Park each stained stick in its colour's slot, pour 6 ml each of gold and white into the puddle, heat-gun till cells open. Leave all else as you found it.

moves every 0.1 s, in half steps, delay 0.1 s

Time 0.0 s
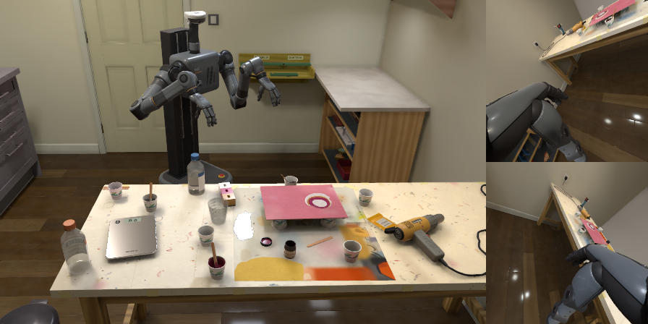C529 R450686708500600500577500436096t517487622i529606624m506607625r482607621e360689746 L532689785500600500424500564096t517513622i529394623m506393625r482393621e491712848

hold
R500496500 L500496500
R500486500e500488500 L500488500e500488500
R500474500e500474500 L500474500e499474502
R499462502e499462502 L500462500e499462502
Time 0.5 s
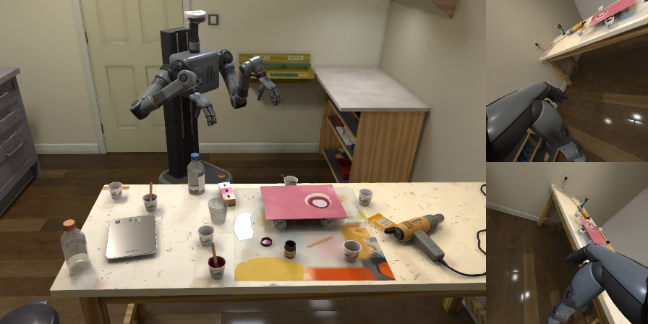C529 R450683708500600500577500436096t517487622i529606624m506607625r482607621e360687746 L532686785500600500424499564096t517513622i529394623m506393625r482393621e491710848

R499454502e500456500 L499454502e501456498
R500446500e503452495 L499446502e504452493
R500450500e503454495 L500450500e503454495
R500458500e501458498 L500458500e501458498
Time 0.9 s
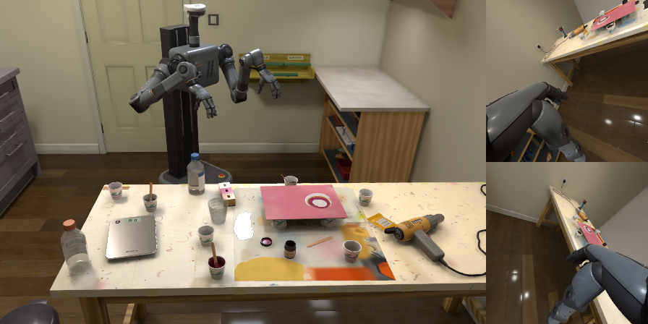C529 R450672708500600499577500436096t517487622i529606623m506607625r482607621e360677745 L532676785500600500424500565096t517513622i529394623m506393625r482393621e492700847

R500464500e499462502 L502464501e499462502
R500462500e500462500 L502460501e499460502
R500460500e500460500 L500460500e500458500
R500458500e500458500 L500458500e500460500
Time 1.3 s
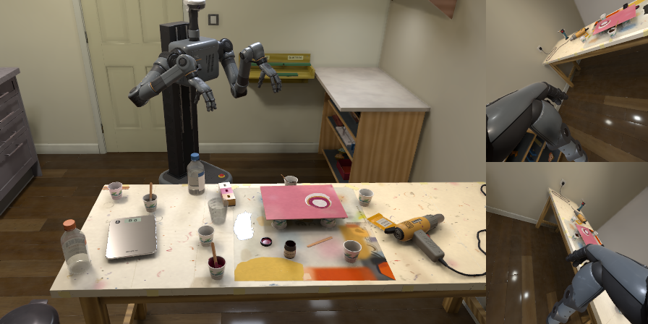C529 R450664708500600500577500436096t517487622i529606624m506607625r482607621e360668746 L532667785500600500424500564096t517513622i529394623m506393625r482393621e492691847

R500458500e500458500 L500458500e500460500
R501460503e500460500 L499460502e499460502
R501460503e500460500 L499460502e499460502
R500458500e500460500 L500460500e499460502
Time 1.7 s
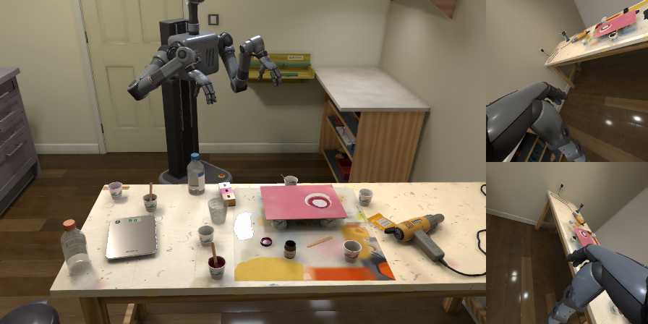C529 R450655708500600500577500436096t517487622i529606624m506607625r482607621e360659745 L532658785500600500424500564096t517513622i529394623m506393625r482393621e492682847

R500460500e500460500 L500460500e500460500
R500462500e499460502 L500462500e499460502
R500466500e498462504 L500466500e497462505
R500474500e497466505 L500474500e496468507
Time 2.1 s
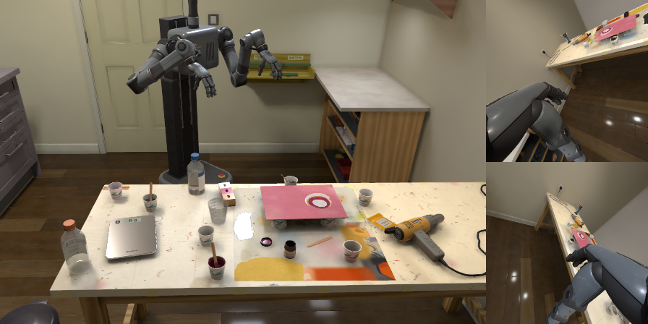C529 R450647708500600500577500436096t517487622i529606624m506607625r482607621e360650746 L532650785500600501424499564096t517513622i529394623m506393625r482393621e492673848

R500486500e496482503 L500486500e497482505
hold
hold
R500498500
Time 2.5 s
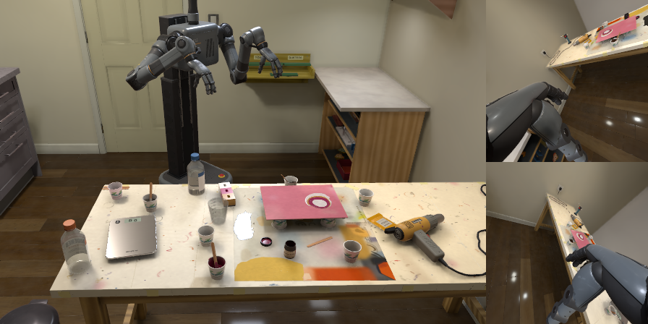C529 R450645708500600500577500436096t517487622i529606623m506607625r482607621e360648746 L532648785500600500424500564096t517513622i529394623m506393625r482393621e491671849

hold
hold
B502500500
B507500501
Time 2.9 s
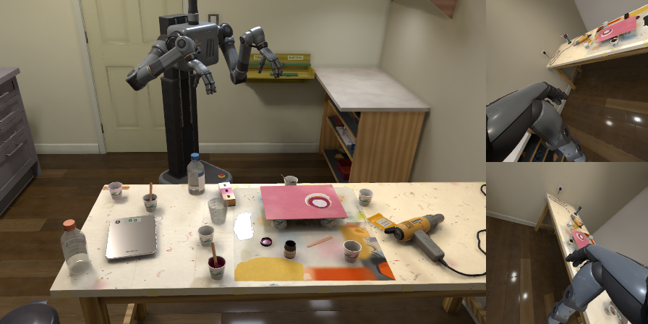C529 R450645708500600499577499436096t517487622i529606624m506607625r482607621e360648746 L532648785500600500424500564096t517513622i529394623m506393625r482393621e491671848

B515500503
B523500504
B531500506
B538500507
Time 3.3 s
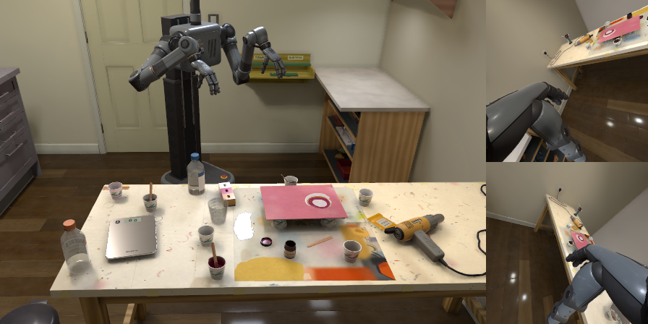C529 R458645702500600499577499436096t517487622i529606623m506607625r482607621e368648740 L540648780500600500423500564096t517513622i529394623m506393625r482393621e498671843

B544500508
B549500509
B555501510
B560501510
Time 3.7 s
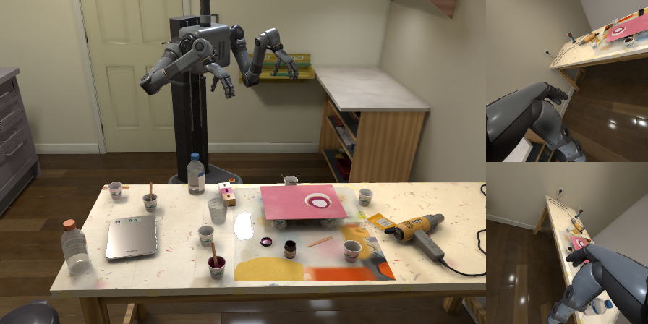C529 R478645690500600499579499439096t517487622i529606623m506607625r482607621e387648725 L558648770500600500421500562096t517513622i529394623m506393625r482393621e515671832

B564501510
B567501509
B569501511
B571501510
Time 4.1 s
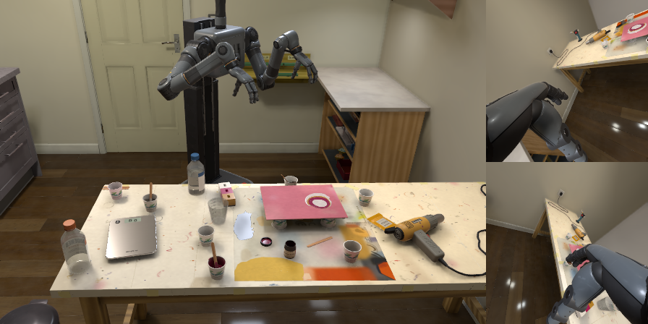C529 R506645674500600500581500441096t517487622i529606623m506607625r482607621e414648706 L583648757500600500419500559096t517513622i529394623m506393625r482393621e538671817

B572501511
B573501511
B571501511
B569501510
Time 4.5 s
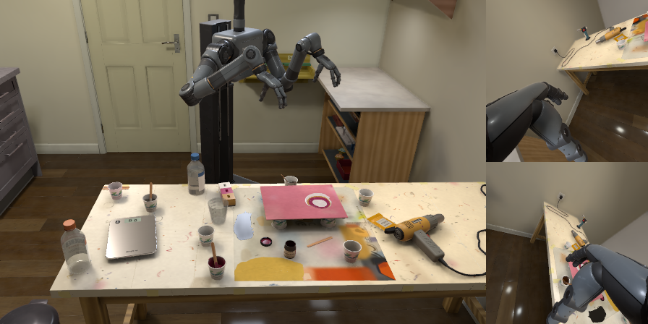C529 R537645658500600500583500444096t517487622i529606623m506607625r482607621e444648687 L611648743500600500417499556096t517513622i529394623m506393625r482393621e564671802

B567501510
B564500510
B560500509
B555500509
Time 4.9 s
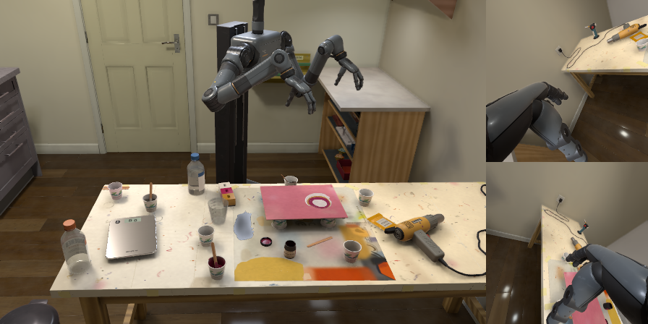C529 R564645644500600500584500446096t517487622i529606623m506607625r482607621e470648671 L636648731500600500416499554096t517513622i529394623m506393625r482393621e587671789

B550500510
B544500508
B538500507
B530500505
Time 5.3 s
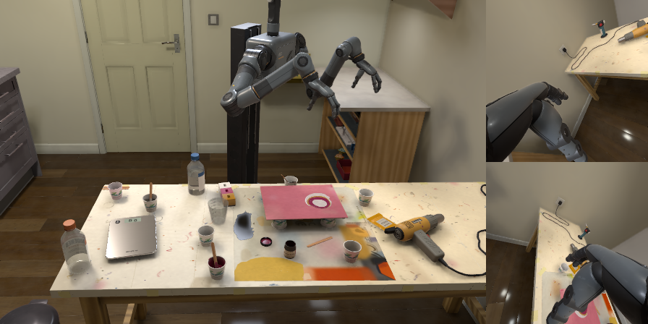C529 R585645635500600500586500448096t517487622i529606623m506607625r482607621e490648660 L654648724500600500415499552096t517513622i529394623m506393625r482393621e604671781

B523500504
B516500503
B508500502
B504500498
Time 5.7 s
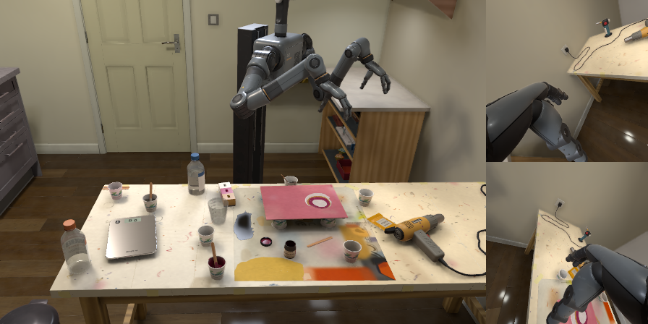C529 R592645632500600500586500449096t517487622i529606623m506607625r482607621e497648655 L661648722499600501414499551096t517513622i529394623m506393625r482393621e610671778

B506500490
B513500479
R502502496 B521500468
B528499459
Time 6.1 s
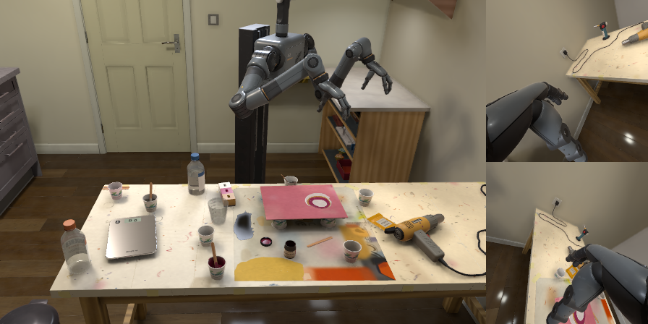C529 R589644627500600499583499445096t517487622i529606623m506607625r482607621e496648655 L662648713500600500417500555096t517513622i529394623m506393625r482393621e614671771

R503504495 B534499450
L499500497 B539498443
B544498437
R498500499 L499500497 B548497430
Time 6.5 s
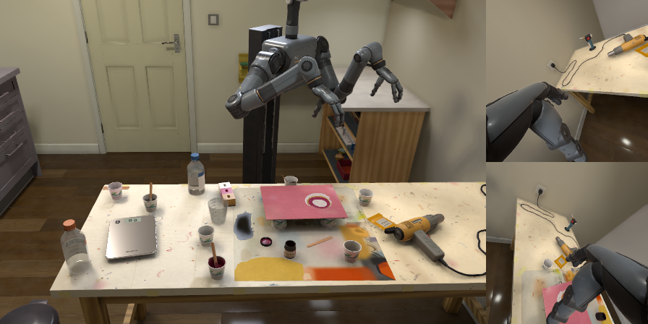C529 R578645610500600499573499432096t517487622i529606623m506607625r482607621e490648653 L664648683500600500427500568096t517513622i529394623m506393625r482393621e627671748

R499502497 L500502496 B552496426
B555496421
B556496421
B556495420
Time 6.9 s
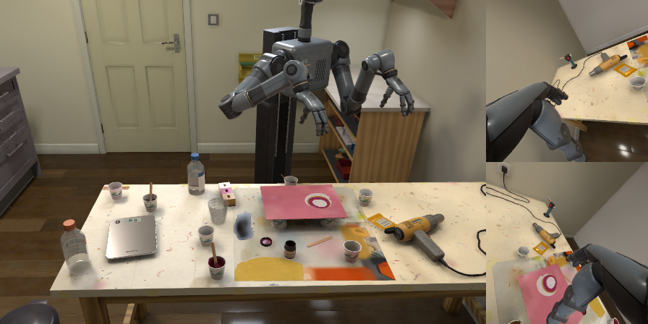C529 R558645590500600500556500417096t517487622i529606623m506607625r482607621e483648653 L659648641500600501445499583096t517513622i529394623m506393625r482393621e637671714

B557495419
B556495421
B555496425
B552496428
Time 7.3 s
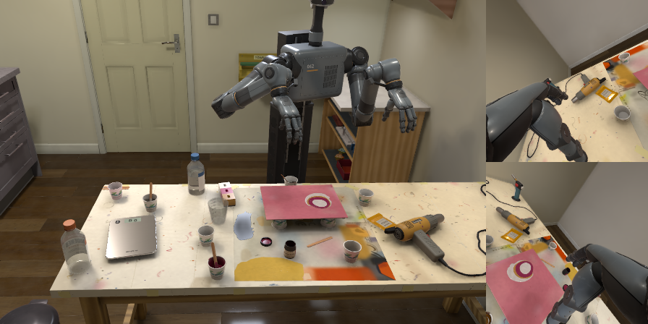C529 R533645575500600500534500406096t517487622i529606623m506607625r482607621e475648654 L643648600500600501466499594096t517513622i529394623m506393625r482393621e639671676

B549496432
B544497438
B539497446
L501498503 B533498454
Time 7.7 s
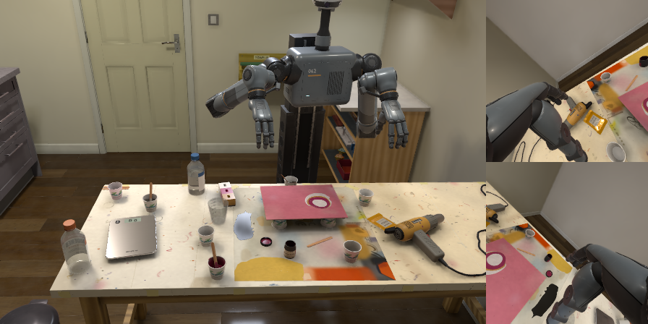C529 R510645568500600500515500401096t517487622i529606623m506607625r482607621e469648656 L623648571500600501485499599096t517513622i529394623m506393625r482393621e635671646

B527498463
R503498504 B521498473
R504498502 L503498504 B514499481
L503498504 B507499491
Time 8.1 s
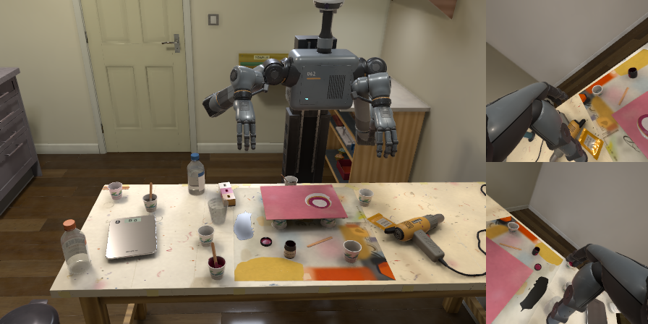C529 R500645565500600500506500400096t517487622i529606623m506607625r482607621e466648657 L612648558500600501494499600096t517513622i529394623m506393625r482393621e631671632

L504498505
R503496504
hold
hold
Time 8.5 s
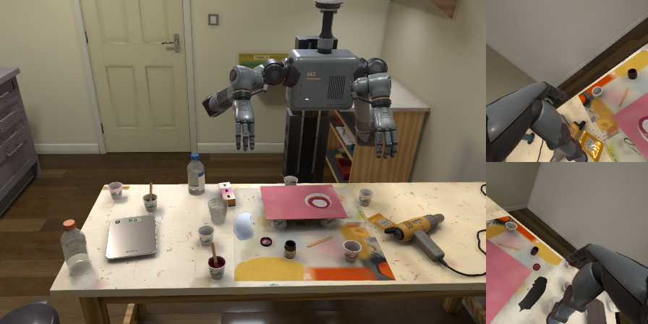C529 R500645565500600500506500400096t517487622i529606623m506607625r482607621e466648657 L613648558500600500494500600096t517513622i529394623m506393625r482393621e631671631

hold
hold
hold
hold
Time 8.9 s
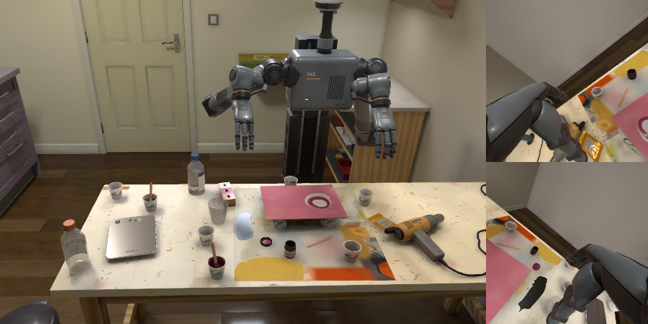C529 R499645565500600500506500400096t517487622i529606623m506607625r482607621e466648657 L612648558500600500495500600096t517513622i529394623m506393625r482393621e630671631

R500500500
R500500500 B500500500
L501502498
L505506496500502500500
L513512489499504502500e522504501
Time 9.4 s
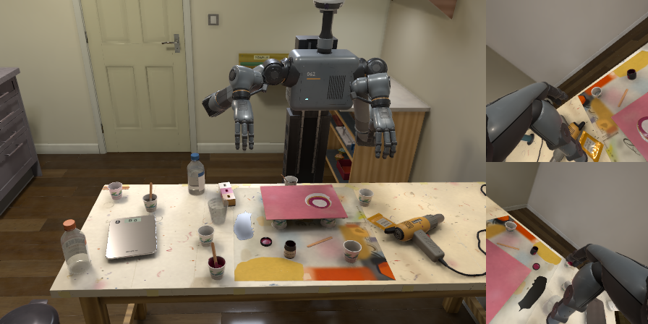C529 R499645565500600500505500400096t517487622i529606623m506607625r482607621e466648657 L612648558500600500495500600096t517513622i529394623m506393625r482393621e631671631

L521520482498506504500e542506502
L530528475498508504500e554508505
L536534472499510506500e566508509
L541538470499512511500e579506514
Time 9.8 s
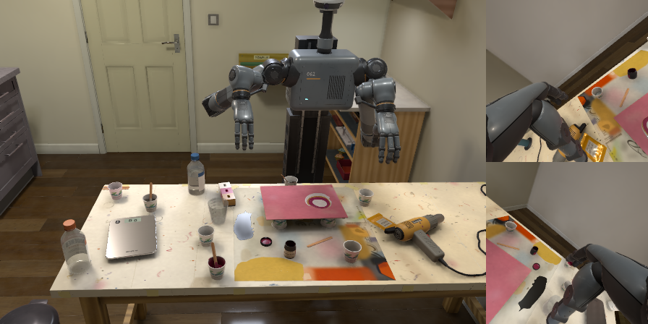C529 R499645565500600500505500400096t517487622i529606623m506607625r482607621e466648657 L617653553498600500500500600096t517513622i529394623m506393625r482393621e642673632

L548542474500512513500e591502520
L554542480500512513500e599496527
L558538486499512518500e604490531
L559532491502512522500e607482538
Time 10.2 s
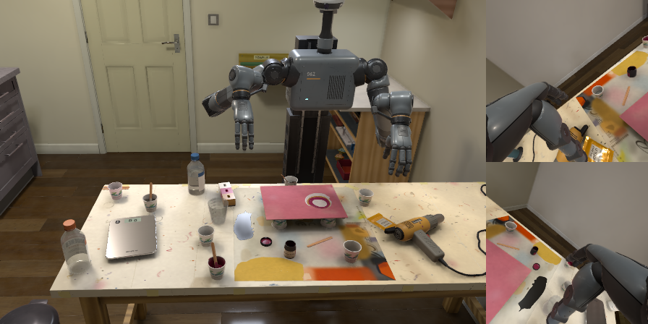C529 R499645565500600500505500400096t517487622i529606623m506607625r482607621e466648657 L627662548489599500509501600096t517513622i529394623m506393625r482393621e662672637

L562524500503510524500e607472542
L560514507504506527500e604462548
L554506514504504527500e599454549
L549496518504502527500e591446550
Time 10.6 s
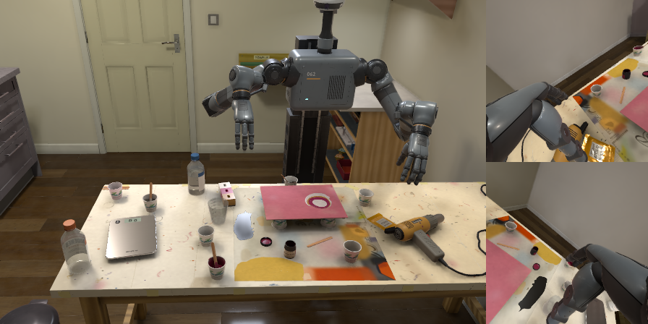C529 R499645565500600500506500400096t517487622i529606623m506607625r482607621e466648657 L639667548471596503516501599096t517513622i529394623m506393625r482393621e685664647

L546486520505500528500e581440548
L541478520505498528500e570438547
L535472519504496525500e558438541
L527472517505494523500e547442535
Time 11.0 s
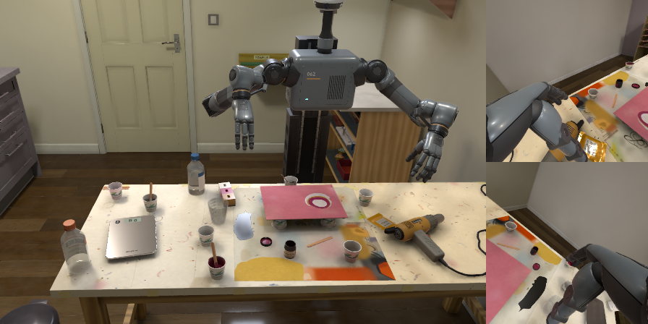C529 R499645565500600500505500400096t517487622i529606623m506607625r482607621e466648657 L648663552453588506515501599096t517513622i529394623m506393625r482393621e700651656

L522472514505494521500e538444530
L517476511503496515500e528454524
L511480508502496513500e518466517
L506484506501498510500e512476511
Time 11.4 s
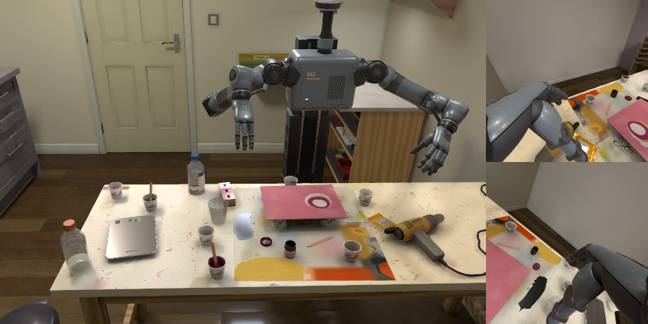C529 R499645565500600500505500400096t517487622i529606623m506607625r482607621e466648657 L652657555441581506511500599096t517513622i529394623m506393625r482393621e706641662

hold
hold
hold
hold
